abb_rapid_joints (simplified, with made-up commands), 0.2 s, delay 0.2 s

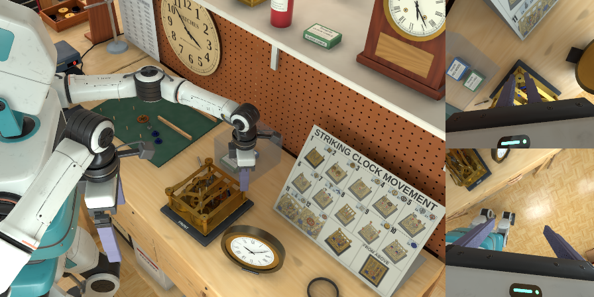R joints 158 55 -114 109 -43 110 -125, 301 -265 411, 0 0 -100, 0 -100 0, 128. L joints 89 7 -90 45 -91 89 -144, 608 88 106, 0 0 -100, -4 -100 0, 24. Torso joints 352. Base. Camera 465 -866 1199, 6 71 -70, 100 -10 -1
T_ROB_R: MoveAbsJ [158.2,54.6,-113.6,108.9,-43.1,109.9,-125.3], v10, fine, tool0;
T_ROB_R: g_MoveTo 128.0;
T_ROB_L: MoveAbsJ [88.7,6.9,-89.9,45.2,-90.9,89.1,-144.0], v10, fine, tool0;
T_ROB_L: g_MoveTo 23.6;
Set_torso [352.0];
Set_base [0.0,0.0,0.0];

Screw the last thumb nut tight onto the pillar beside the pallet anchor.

T_ROB_L: MoveAbsJ [88.6,7.0,-89.8,45.2,-90.8,89.1,-137.6], v10, fine, tool0;
T_ROB_L: g_MoveTo 38.6;
Set_base [-0.1,0.0,0.0];
